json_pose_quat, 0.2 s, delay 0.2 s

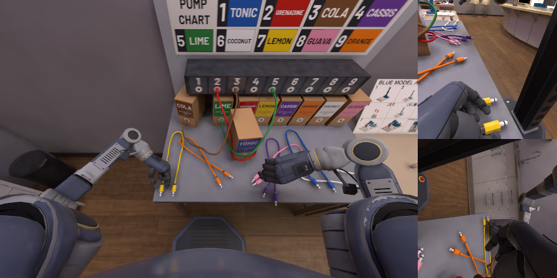R 301 -201 983, 50 34 -80, -56 83 0, 26, tips 15 18 124, 15 76 125, 6 43 74, -10 40 66, -21 39 59. L 290 204 827, -65 1 -76, 1 100 0, 18, tips 16 -24 124, 15 -70 125, 6 -43 74, -10 -40 66, -21 -39 59. Base. Head 0 55. Camera 104 0 1446, 57 0 -82, 0 -100 0
{"right": {"position": [0.301, -0.201, 0.983], "rotation": [0.303, -0.280, 0.906, 0.094], "gripper": 0.026, "thumb": [0.015, 0.018, 0.124], "index": [0.015, 0.076, 0.125], "middle": [0.006, 0.043, 0.074], "ring": [-0.010, 0.040, 0.066], "little": [-0.021, 0.039, 0.059]}, "left": {"position": [0.290, 0.204, 0.827], "rotation": [0.345, -0.006, -0.938, -0.001], "gripper": 0.018, "thumb": [0.016, -0.024, 0.124], "index": [0.015, -0.070, 0.125], "middle": [0.006, -0.043, 0.074], "ring": [-0.010, -0.040, 0.066], "little": [-0.021, -0.039, 0.059]}, "base": [0.000, 0.000, 0.000], "head": [0.000, 0.960]}

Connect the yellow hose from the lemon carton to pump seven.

{"right": {"position": [0.301, -0.200, 0.983], "thumb": [0.015, 0.019, 0.124], "middle": [0.006, 0.043, 0.075], "little": [-0.021, 0.040, 0.059]}, "left": {"position": [0.290, 0.204, 0.813], "rotation": [0.344, -0.006, -0.939, -0.001], "gripper": 0.011, "thumb": [0.016, -0.028, 0.124], "index": [0.015, -0.064, 0.125]}, "head": [0.001, 0.958]}
